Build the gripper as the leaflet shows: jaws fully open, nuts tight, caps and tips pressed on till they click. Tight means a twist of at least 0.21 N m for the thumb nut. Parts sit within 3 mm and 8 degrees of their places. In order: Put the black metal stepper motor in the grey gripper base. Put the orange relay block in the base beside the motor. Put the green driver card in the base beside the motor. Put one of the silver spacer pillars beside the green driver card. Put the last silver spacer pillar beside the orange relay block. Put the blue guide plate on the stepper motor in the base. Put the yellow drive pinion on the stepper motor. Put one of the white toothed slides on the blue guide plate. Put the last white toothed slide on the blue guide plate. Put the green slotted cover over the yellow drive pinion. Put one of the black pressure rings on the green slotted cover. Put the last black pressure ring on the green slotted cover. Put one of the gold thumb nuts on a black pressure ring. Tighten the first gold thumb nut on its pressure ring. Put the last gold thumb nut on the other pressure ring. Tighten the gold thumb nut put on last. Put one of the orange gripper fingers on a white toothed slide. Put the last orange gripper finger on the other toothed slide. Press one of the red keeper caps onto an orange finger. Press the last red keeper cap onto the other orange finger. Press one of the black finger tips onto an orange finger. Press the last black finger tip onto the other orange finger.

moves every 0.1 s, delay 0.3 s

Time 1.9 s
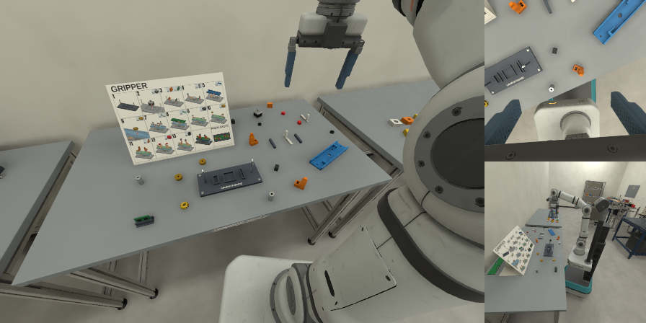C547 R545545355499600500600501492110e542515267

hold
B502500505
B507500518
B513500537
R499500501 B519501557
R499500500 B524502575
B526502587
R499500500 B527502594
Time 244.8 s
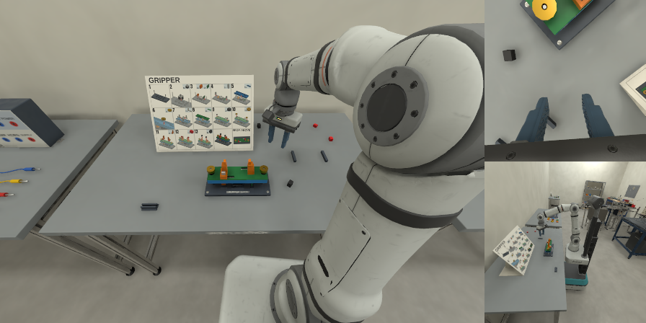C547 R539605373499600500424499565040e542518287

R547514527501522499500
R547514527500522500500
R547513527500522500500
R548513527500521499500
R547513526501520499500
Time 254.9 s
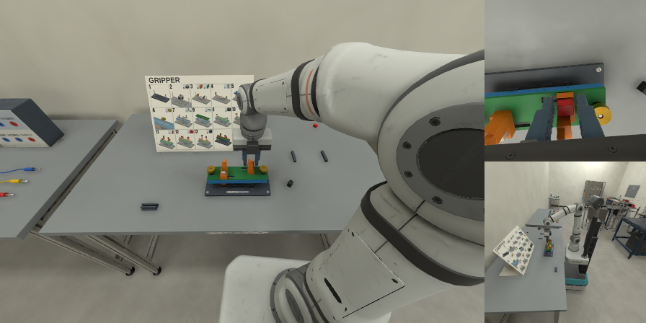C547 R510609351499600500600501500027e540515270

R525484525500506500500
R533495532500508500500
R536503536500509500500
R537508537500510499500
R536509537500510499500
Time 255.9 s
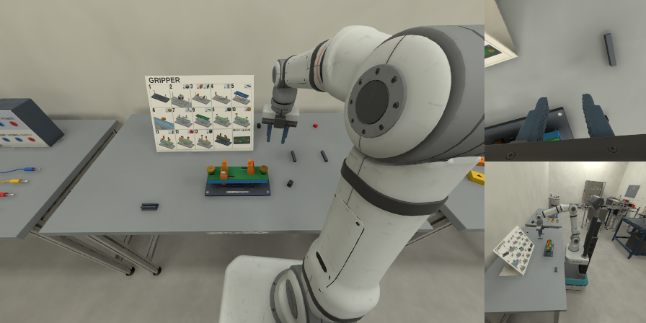C547 R538605378499600500597501475041e542519291

R537510537501512500500
R536509537501511499500
R536509537501511499500
R536510537500512499500
R537509536500512500500
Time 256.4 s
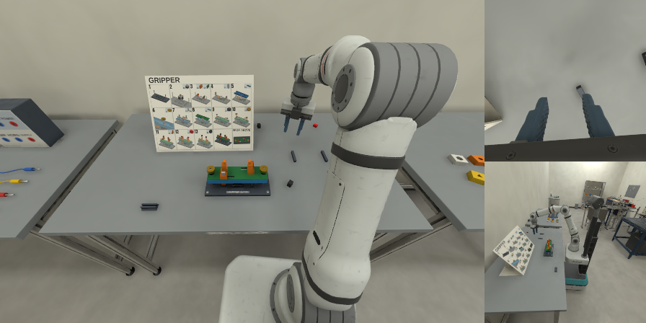C547 R558610398499600500590501456041e548527311

R536509537501511500500
R536509537501510500500
R535509535500510499500
R534510534500509499500
R529510530501507500500
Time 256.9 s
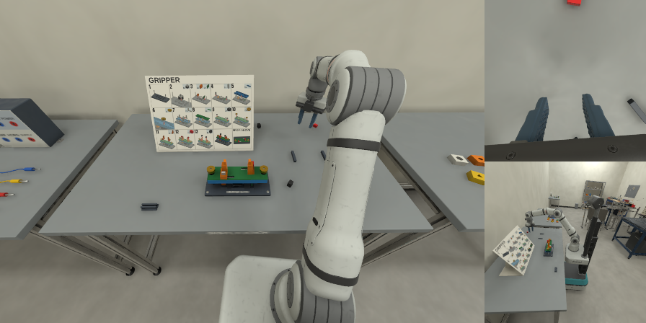C547 R577615417499600500578501438041e558542330

R524511525501506500500
R518512517501505499500
R511513511
R505508505500501500500
R502503502
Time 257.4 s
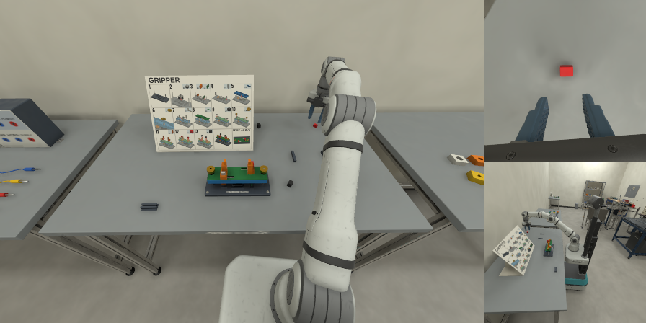C547 R593620433500600500569501428041e566562345

hold
hold
R502505499501502500500
R504512498501503500500
R503516498500503500500
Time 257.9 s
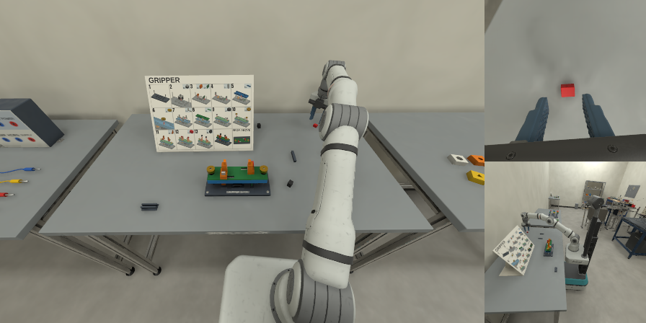C547 R595623435500600500568500426041e567566347

R501516500
R500513500500500500500
R500508500
hold
hold
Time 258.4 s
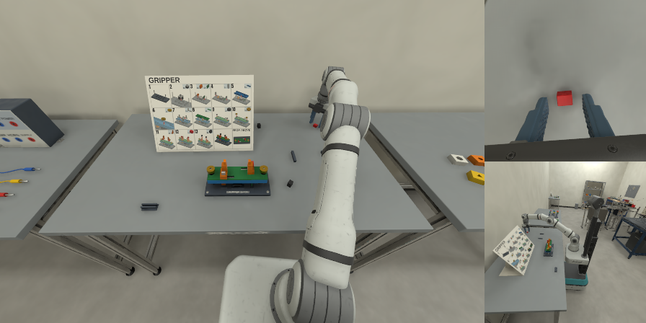C547 R597630435500600501565501424041e568565346

R500500500500500500467
hold
hold
hold
hold
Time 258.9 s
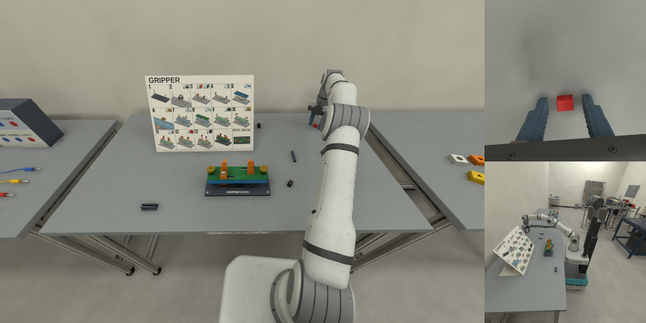C547 R597632435500600501565501424030e568566346

hold
R499499498
R492496493500499500500
R484493486500498500500
R475489478500496500500
